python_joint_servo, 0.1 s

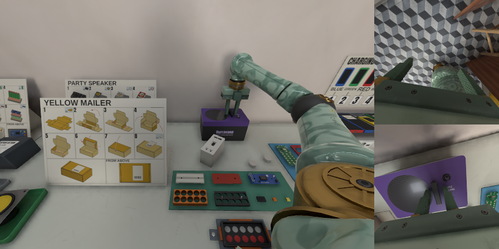R joints 87 79 -56 72 130 -133 83, 460 -619 948, 0 0 -100, -70 -72 0, 30. L joints 47 66 -71 114 78 -81 83, 381 327 640, 0 -1 -100, 17 -99 0, 110. Torso joints 216. Base. Head -44 34. Camera 185 -62 1268, 60 -58 -56, -69 -72 0
right.servo_j([1.510, 1.384, -0.974, 1.254, 2.271, -2.318, 1.454])
right.gripper.move(0.030)
left.servo_j([0.812, 1.149, -1.240, 1.981, 1.364, -1.409, 1.456])
left.gripper.move(0.110)
torso.move(0.216)
base.move(0.000, 0.000, 0.000)
head.move(-0.766, 0.593)

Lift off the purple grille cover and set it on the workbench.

right.servo_j([1.507, 1.385, -0.973, 1.258, 2.268, -2.310, 1.452])
